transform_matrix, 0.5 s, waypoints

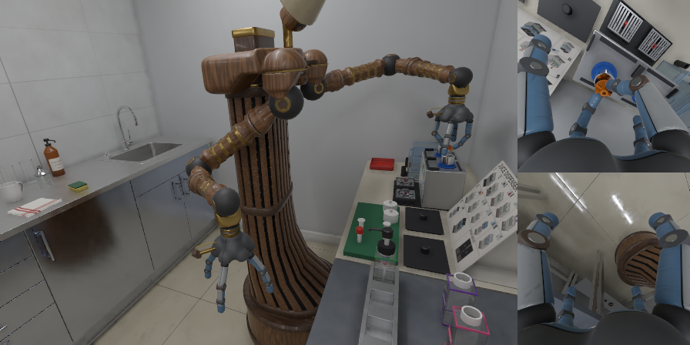R 3 -616 57, 0 0 -100, 0 100 0, 195, tips 0 -110 179, 109 0 179, 0 109 179, -109 0 179. L 691 175 289, -1 -1 -100, -95 32 0, 20, tips 0 20 178, 119 0 176, 0 -20 178, -115 0 177. Base. Camera 384 -1243 695, -37 86 -36, 93 36 -9
right matrix: -1.000 0.000 -0.002 0.003 0.000 1.000 0.001 -0.616 0.002 0.001 -1.000 0.057; gripper: 0.195; thumb: 0.000 -0.110 0.179; index: 0.109 0.000 0.179; middle: 0.000 0.109 0.179; ring: -0.109 0.000 0.179
left matrix: -0.318 -0.948 -0.006 0.691 -0.948 0.318 -0.006 0.175 0.007 0.004 -1.000 0.289; gripper: 0.020; thumb: 0.000 0.020 0.178; index: 0.119 0.000 0.176; middle: 0.000 -0.020 0.178; ring: -0.115 0.000 0.177
base: 0.000 0.000 0.000

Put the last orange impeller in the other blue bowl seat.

right matrix: -1.000 0.000 -0.001 0.003 0.000 1.000 0.001 -0.617 0.001 0.001 -1.000 0.056
left matrix: -0.318 -0.948 -0.003 0.694 -0.948 0.318 0.000 0.178 0.001 0.002 -1.000 0.284; gripper: 0.005; thumb: 0.000 0.013 0.174; index: 0.120 0.000 0.176; middle: 0.000 -0.010 0.172
